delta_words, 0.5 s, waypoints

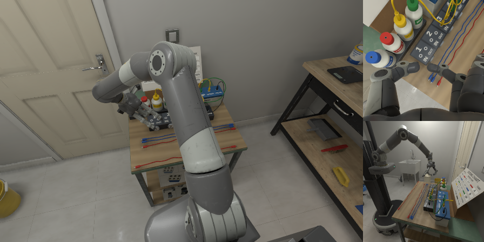R -208 714 667, 38 84 38, 69 1 -72, 16, tips 0 -21 158, 30 123 159, 0 18 160, -30 125 157. Base. Head -28 50. Camera 1665, 0 77 64, 100 0 0

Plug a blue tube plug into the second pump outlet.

R left 12 down 40 near 60 tipnear 21 cw 9 tipleft 26 close 1t500500500i500502498m500500500r500500500
